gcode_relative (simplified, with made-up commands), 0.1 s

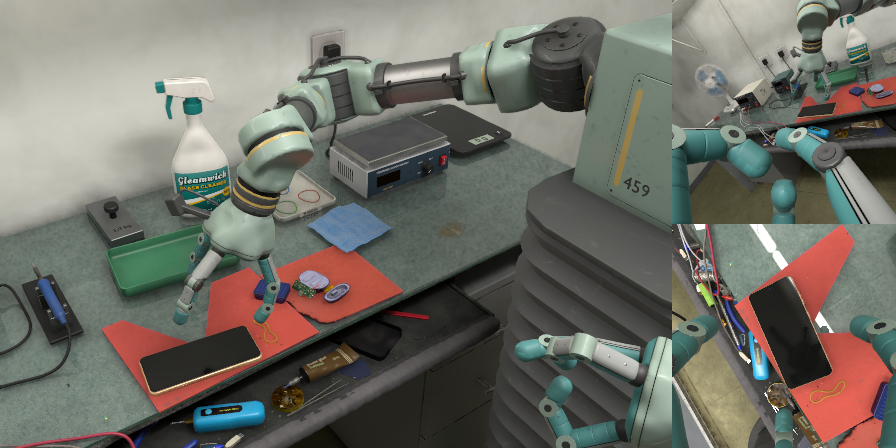R 540 -341 113, 41 -9 -91, -81 -49 -32, 121, tips 0 -68 147, 59 34 147, -59 34 147. L 396 71 269, 44 -90 -7, -90 -44 4, 9, tips 0 0 147, 16 -10 108, -16 -9 108. Camera 785 351 705, -45 -70 -55, -84 54 0

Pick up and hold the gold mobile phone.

T1 G91 G1 X2.3 Y0.8 Z-3.4 A0.3 B0.2 C-0.7 S121.3
T2 G91 G1 X0.1 Y0.3 Z-0.1 A0.0 B0.0 C0.0 S9.8
